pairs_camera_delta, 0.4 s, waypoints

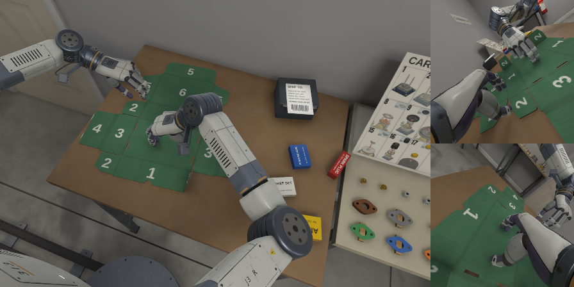R -138 2 796, -2 48 88, -97 -22 10, 71, tips 15 3 124, 24 89 126, 7 88 125, -10 40 66, -21 39 59. L -252 -157 854, 38 54 75, -89 -1 46, 43, tips 15 -18 125, 24 -76 126, 7 -75 125, -10 -40 66, -22 -39 59. Camera 1513, 1 -49 -87

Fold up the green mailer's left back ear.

R: position x=+2 y=+10 z=+15 rotation rx=-0.1 ry=+0.1 rz=+0.6 grip=+6 thumb thumb_x=+0 thumb_y=+0 thumb_z=+1 index index_x=+0 index_y=+5 index_z=-1 middle middle_x=-1 middle_y=+7 middle_z=+0 ring ring_x=+0 ring_y=+0 ring_z=+0 little little_x=+0 little_y=+0 little_z=+0 | L: position x=-28 y=+15 z=-7 rotation rx=-0.3 ry=-3.2 rz=-5.6 grip=+1 thumb thumb_x=+0 thumb_y=+0 thumb_z=+0 index index_x=+0 index_y=+0 index_z=+0 middle middle_x=-1 middle_y=+0 middle_z=+0 ring ring_x=+0 ring_y=+0 ring_z=+0 little little_x=+0 little_y=+0 little_z=-1
